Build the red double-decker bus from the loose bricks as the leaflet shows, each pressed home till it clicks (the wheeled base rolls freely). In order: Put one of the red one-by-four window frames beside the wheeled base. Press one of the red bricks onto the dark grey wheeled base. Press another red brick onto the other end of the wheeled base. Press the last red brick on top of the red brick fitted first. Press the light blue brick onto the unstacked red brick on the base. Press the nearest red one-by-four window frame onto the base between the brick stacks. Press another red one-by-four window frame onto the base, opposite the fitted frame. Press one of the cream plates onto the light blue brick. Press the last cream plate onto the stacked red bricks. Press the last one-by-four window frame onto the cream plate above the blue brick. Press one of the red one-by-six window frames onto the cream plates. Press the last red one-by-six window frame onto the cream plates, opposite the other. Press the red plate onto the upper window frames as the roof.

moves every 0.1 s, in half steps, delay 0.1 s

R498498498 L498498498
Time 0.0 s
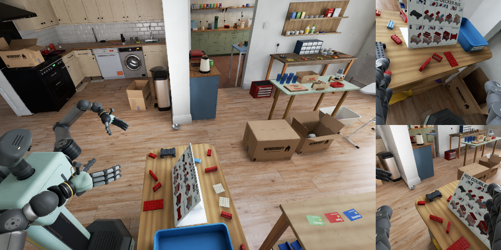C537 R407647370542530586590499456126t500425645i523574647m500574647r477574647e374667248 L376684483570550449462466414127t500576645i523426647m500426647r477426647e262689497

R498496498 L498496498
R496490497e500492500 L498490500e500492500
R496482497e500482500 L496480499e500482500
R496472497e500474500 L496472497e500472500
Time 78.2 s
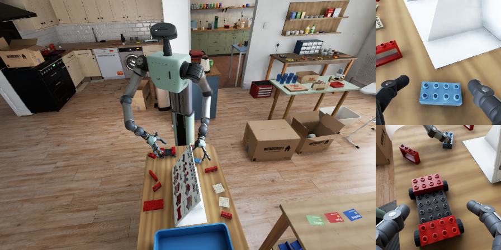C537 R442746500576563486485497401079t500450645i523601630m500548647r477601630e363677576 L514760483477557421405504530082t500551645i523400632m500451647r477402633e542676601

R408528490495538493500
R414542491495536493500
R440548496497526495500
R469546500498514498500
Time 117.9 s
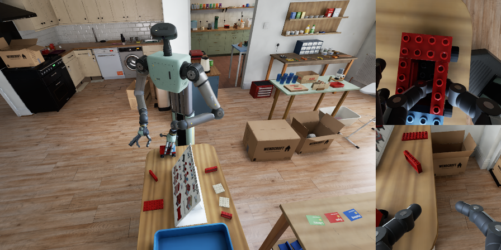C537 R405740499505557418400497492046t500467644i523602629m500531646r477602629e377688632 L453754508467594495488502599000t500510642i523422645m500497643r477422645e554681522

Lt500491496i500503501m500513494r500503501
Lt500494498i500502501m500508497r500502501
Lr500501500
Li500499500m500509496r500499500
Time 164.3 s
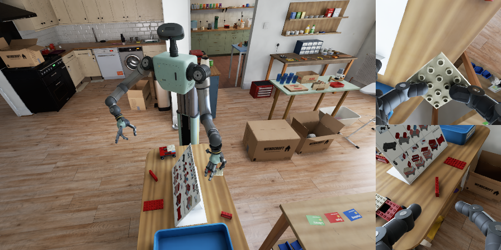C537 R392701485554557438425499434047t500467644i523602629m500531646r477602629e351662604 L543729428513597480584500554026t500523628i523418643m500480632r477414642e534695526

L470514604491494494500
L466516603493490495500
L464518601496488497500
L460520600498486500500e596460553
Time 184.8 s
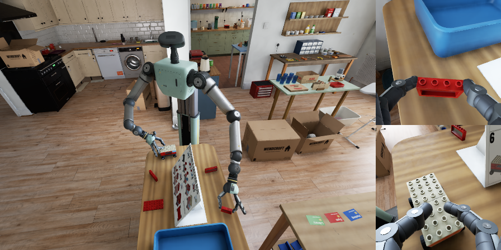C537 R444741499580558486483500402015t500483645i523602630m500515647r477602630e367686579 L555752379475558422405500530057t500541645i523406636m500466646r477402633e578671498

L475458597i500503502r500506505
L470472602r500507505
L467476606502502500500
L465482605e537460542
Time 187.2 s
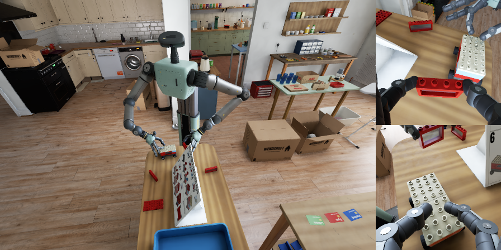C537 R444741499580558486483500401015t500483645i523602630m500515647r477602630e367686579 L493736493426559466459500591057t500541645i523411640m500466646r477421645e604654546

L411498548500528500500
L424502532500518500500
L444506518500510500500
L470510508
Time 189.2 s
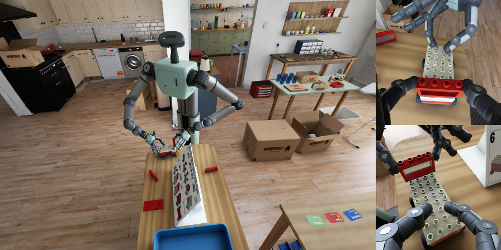C537 R444742499580558486483500401015t500483645i523602630m500515647r477602630e367686579 L470739503421559483479499598057t500541645i523411640m500466646r477421645e595672540

R500520502
R500512500
R500508502
R500504502
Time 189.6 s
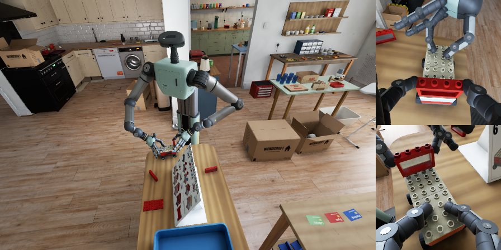C537 R444746499581557485482500402015t500483645i523602630m500515647r477602630e369687579 L470740503421559484479498598057t500541645i523411640m500466646r477421645e594672540

hold
hold
Rt500499500
hold
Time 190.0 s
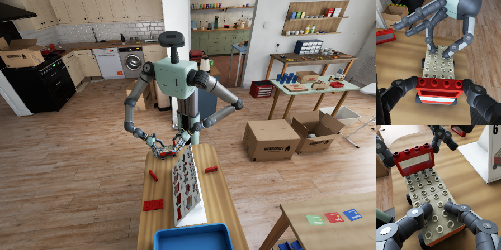C537 R444747499581557485482500402015t500483645i523602630m500515647r477602630e369687579 L470740503421559484479498598057t500541645i523411640m500466646r477421645e594672540

L500500502
Rt500499501 L500502502
Rm500501500 L500504502500500502500
L500504502
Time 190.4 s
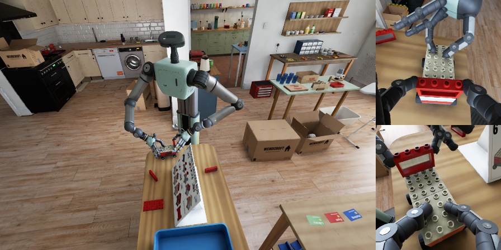C537 R444747499581557485482500402015t500483644i523602630m500515647r477602630e369687579 L470740503421559484479498598057t500541645i523411640m500466646r477421645e594672540

L500504502
Rt500498501 L500504500
L500504500
L502504502
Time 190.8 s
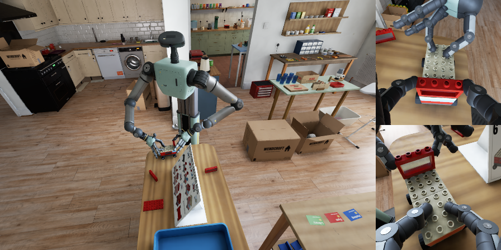C537 R444747499581557485482500402015t500483645i523602630m500516646r477602630e369687579 L470742503420558484479498598057t500541645i523411640m500466646r477421645e594673541

L502504502
hold
hold
hold
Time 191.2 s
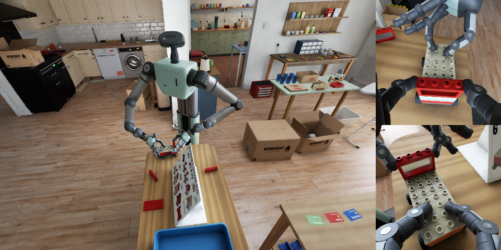C537 R444746499581557485482500402016t500483645i523602630m500516646r477602630e369687579 L470742503420558484479498598057t500541645i523411640m500466646r477421645e594673541

L500506502498500498500
Rt500498500 L502512502
L504516503501500496500
L504516503
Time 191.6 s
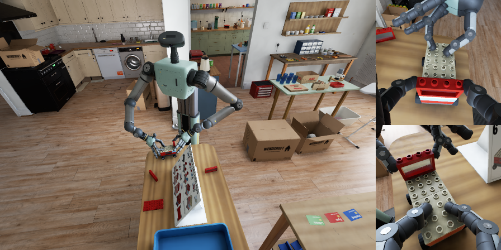C537 R444746499581557485482500402016t500483645i523602630m500516646r477602630e369687579 L470743503420558484479499598057t500541645i523411640m500466646r477421645e594674541

L504514503
hold
L502506502
Rt500498501 L500500502
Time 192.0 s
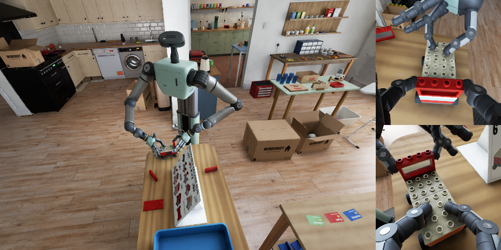C537 R444747499581557485482500402016t500482645i523602630m500516646r477602630e369687579 L470743503420558484479499598057t500540645i523411640m500466646r477421645e593674541

L500500502
hold
hold
hold
R496484497t500494501m500505501 Lt500484498m500523495
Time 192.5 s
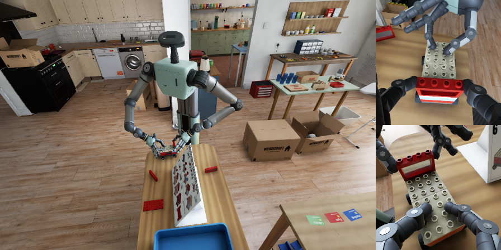C537 R444747499581557485482500402016t500482645i523602630m500516646r477602630e369687579 L470743503421559484479499598057t500540645i523411640m500466646r477421645e593674541

R494470487t500489501m500510501 L500500502t500501500m500501500
R488474457499510504500t500488500m500511500 L500498502m500499500
R483490431500522508500t500492500 Lt500501500
R480500423502530511500t500496499
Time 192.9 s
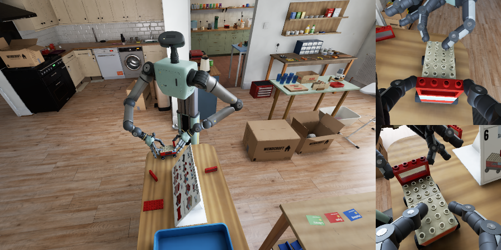C537 R442743495580558483479499402031t500475646i523602630m500523647r477602630e368686577 L470743503421559484479499598061t500542645i523411640m500464647r477421645e593674541

R482502427502532511500 L502496502t500501500m500500499
R482502433502532513500 L502490502t500504500i500499499m500496500r500498499
R484502438502532513500e512498482 L502486502t500509500i500493495m500489500r500488493
R485502440502532511500 L506474503t500510500i500490492m500488500r500486492
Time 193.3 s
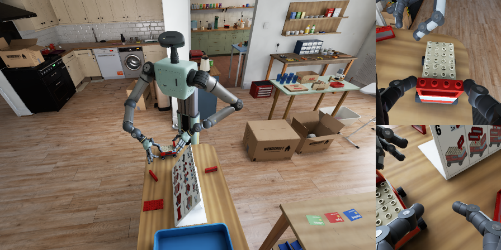C537 R438743478569565467458498409039t500471645i523602630m500527647r477602630e372686573 L470742503421559484479499598064t500544645i523411640m500463646r477421645e594673541

R485504440504532511500 L518466503t500506500i500489491m500492500r500486492
R486504438506532511500 L549476499t500501500i500493494m500497500r500488491
R484504434506532511500 L581494493498498500500t500498500i500492493r500492493
R483508429504530511500 L592504485i500493494r500493494e541414486
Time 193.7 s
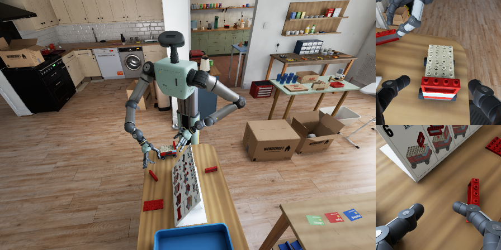C537 R434745464554571455438497422039t500471645i523602630m500527647r477602630e376686567 L475737503421559484479499598082t500551645i523404635m500453647r477405635e599665539

R483510429504528509500 L592508477500498500500i500496496r500492493
R485514442505522507500 L587508470500496500500i500496497
R488516459503514505500 L584510465498496500500r500496496e509482559
R493512482502508502500 L583510461e495520597
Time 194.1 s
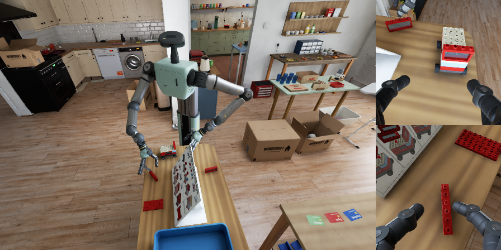C537 R431747448539576448424496436039t500471645i523602630m500527647r477602630e383685558 L496738497422559482477499597080t500550645i523400632m500452647r477400631e606648537

R498502500 L586510458498496500500i500499499r500497498e491524578
L581512452498496500500r500497498e487528544
L580514444498496500500r500497497e484536530
L577516438498496500500r500499499e479546514
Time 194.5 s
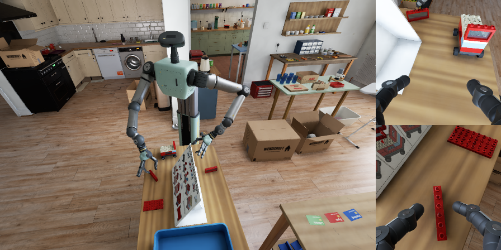C537 R430749446537577448421495438039t500471645i523602630m500527647r477602630e384684556 L515741488422559479475501597080t500550645i523397629m500453647r477398630e605652553

L572518434498496500500e478548498
L568518432498496500500r500498498e487536473
L564520431
L557528427498498500500
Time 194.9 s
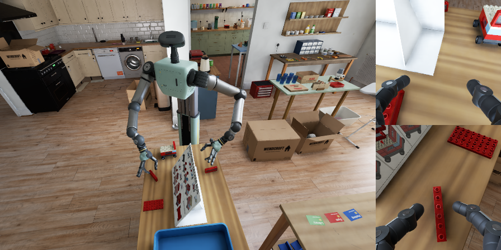C537 R430749445536577448421495438039t500471645i523602630m500527647r477602630e384684556 L531745474422558476472502596080t500550645i523398629m500453647r477399631e601661553

L549536428498496500500
L533538447
L518536469
L508522489
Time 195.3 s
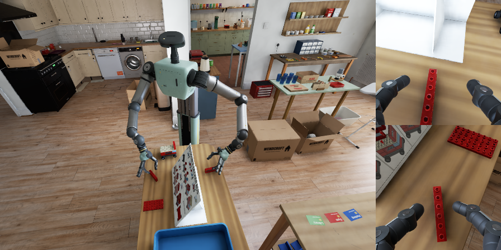C537 R430749445536577448421495438039t500471645i523602630m500527647r477602630e384684556 L541752459422558474470502595080t500550645i523398629m500453647r477399631e600664539

L502506500
hold
hold
hold
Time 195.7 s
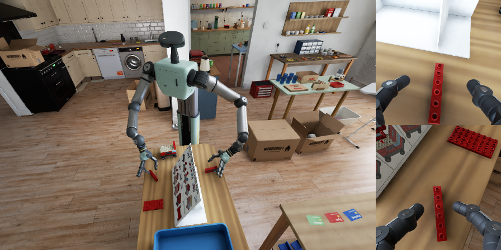C537 R430749446537577448421495438039t500471645i523602630m500527647r477602630e384685556 L543755457423558474470502595080t500550645i523398629m500453647r477399631e599665536

hold
L498514502t500497500m500503500r500498498
L496528501498500500500t500494500m500507500
L498528502t500491500m500510500
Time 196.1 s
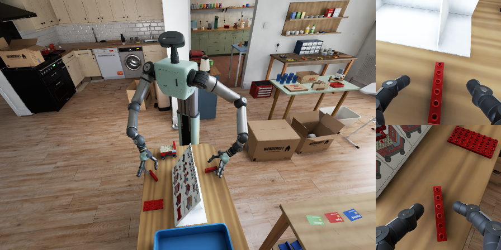C537 R430749445537577448421495438039t500471645i523602630m500527647r477602630e384684556 L542758457423558474470502595078t500549645i523398629m500454647r477400631e598666536

L500518502t500490500m500511500
Lt500491500m500512500
L499500504t500492500m500511500
Lt500491500m500505500
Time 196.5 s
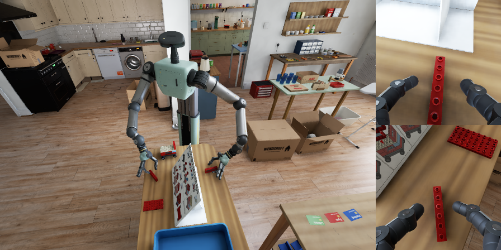C537 R430749445537577448421495438039t500471645i523602630m500527647r477602630e384684556 L542761457423558474470503595056t500539645i523398629m500466647r477400632e597668534

Lt500495500m500505500
L500498502t500495500
Lt500499500m500502500
Lt500492498i500502502m500511497r500499499
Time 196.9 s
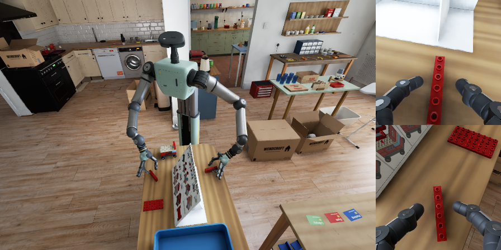C537 R430749445537577448421495438039t500471645i523602630m500527647r477602630e384684556 L542761457423558474470503595044t500533645i523398629m500472647r477400632e597668534

L500498502498498502500t500497500i500500499m500503500r500497498
L500500502t500495500m500504500
Lt500496500m500502501
Lt500496500i500498498m500504500
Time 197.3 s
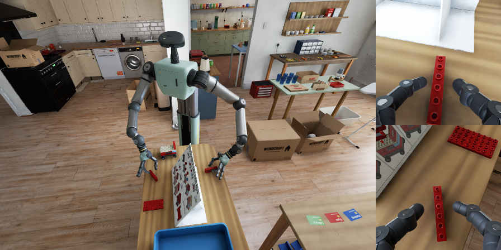C537 R430749445537577448421495438039t500471645i523602630m500527647r477602630e384684556 L542762457423557473469504595035t500529645i523400632m500477646r477399630e596669535

Lt500496500m500504500
Lt500496500m500504500
Lt500496500m500504500
Lt500496500m500504500
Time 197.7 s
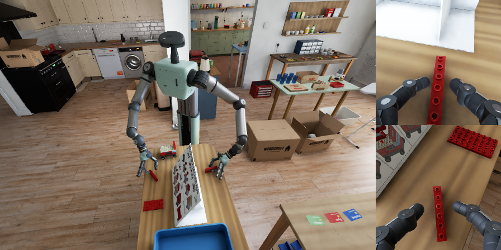C537 R430749445537577448421495438039t500471645i523602630m500527647r477602630e384684556 L542762457423557473469504595027t500525645i523401632m500481646r477398629e596669535

Lt500496500m500504500
Lt500496500m500504500
Lt500496500m500504500
L499494504t500496500m500504500
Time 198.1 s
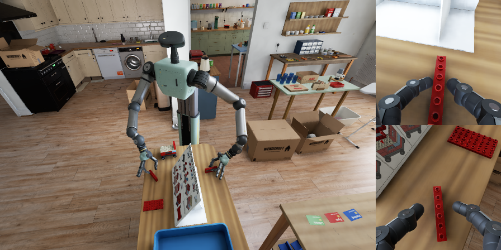C537 R430749445537577448421495438039t500471645i523602630m500527647r477602630e384684556 L542762457423557473469504595017t500520645i523401632m500485646r477398629e596669535

L499474504t500496500m500504500
L499448506t500500501m500501500
L497422514500502502500t500491496i500498498m500516493r500503503
L494406521t500481491i500501501m500529483r500506505
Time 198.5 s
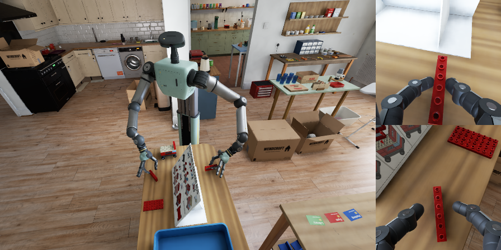C537 R430749445537577448421495438039t500471645i523602630m500527647r477602630e384684556 L542754458423557473469504595014t500518645i523401632m500487647r477398629e598666538

L489404535499502506500t500474486i500504504m500536476
L487408544497502507500i500506505m500535477r500506505e504488566
L481416557496502511500i500506505r500506505e484518581
L475424566495502513500t500476488i500506504r500507505e467540587
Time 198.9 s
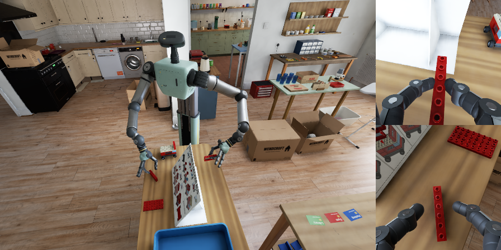C537 R430749445537577448421495438039t500471645i523602630m500527647r477602630e384684556 L540734465420554473470504595009t500516644i523406636m500489645r477404634e602660550

L466438573497504514500e455548583
L455446575497504514500r500505503e448548578
L443458573495504513500i500499499r500506504e447540571
L433466571498504512500r500507504e454524569
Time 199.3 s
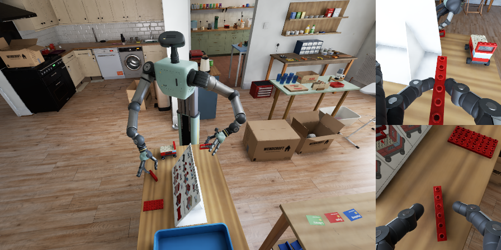C537 R430749446537577448421495438039t500471645i523602630m500527647r477602630e384684556 L531721480415545473471504596009t500516644i523415642m500489645r477411639e593669570

L426474567498502510500
L419480562499502506500
L414488555r500502501
L407494547500502500500r500502501
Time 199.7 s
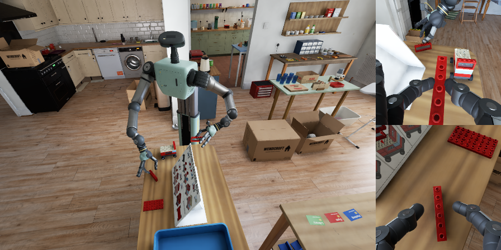C537 R430749446537577448421495438039t500471645i523602630m500527647r477602630e384684556 L514715493412540473472503596009t500516644i523416643m500489645r477417643e583673584

L403498536501502496500
L403502526502502492500
L401508517504502491500
L400512511504500489500
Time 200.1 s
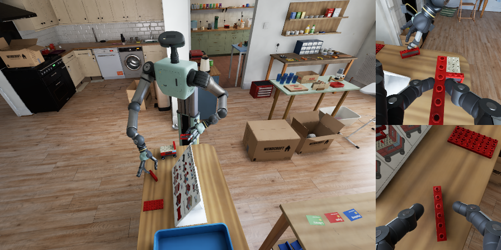C537 R430749445537577448421495438039t500471645i523602630m500527647r477602630e384684556 L493716500414544475474503596009t500516644i523416643m500489645r477419644e574677589

L402516503503500486500
L403522495503500484500r500502500
L407528488503500486500
R500498502 L412538481502500488500e442554450
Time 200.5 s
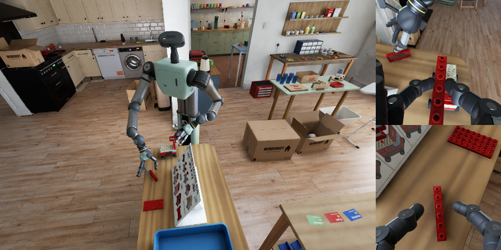C537 R430749445536577448421495438039t500471645i523602630m500527647r477602630e384684556 L471721500418553477475503597009t500516644i523416643m500489645r477420644e565689583

L423552477502498490500r500502501e441546460
L433562477502498492500e436536473
L458558486e451522490
L481548494e471508501
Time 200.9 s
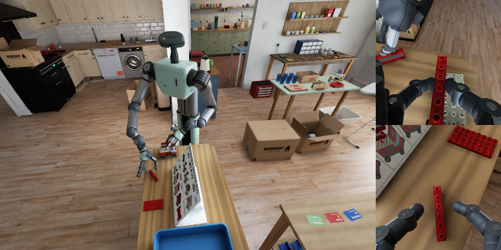C537 R430749445537577448421495438039t500471645i523602630m500527647r477602630e384684556 L455733495422558478475503597009t500516644i523416643m500489645r477422645e551699575

L496534499
L502518500
hold
hold
